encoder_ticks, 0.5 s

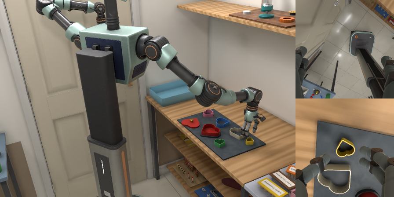R joints 4 49 63 -129 76 -4, 391 -610 899, 0 -1 -100, -96 29 -1, 52, tips 0 -35 145, 12 34 147, -12 34 146. L joints 14 125 138 -55 76 -51, 314 326 1324, 0 0 -100, 0 -100 0, 126, tips 0 75 145, 12 -74 147, -12 -74 147. Torso joints 886. Base. Camera -1104 -1030 1852, 73 54 -43, 56 -82 -8
2093,2606,2763,575,2910,2005,52,0,-35,145,12,34,147,-12,34,146,2205,3470,3613,1420,2908,1463,126,0,75,145,12,-74,147,-12,-74,147,886,0,0,2048

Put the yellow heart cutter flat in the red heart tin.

2138,2552,2670,526,2870,1951,52,0,-35,145,12,34,147,-12,34,146,2205,3470,3613,1420,2908,1464,126,0,75,145,12,-74,147,-12,-74,147,886,0,0,2048
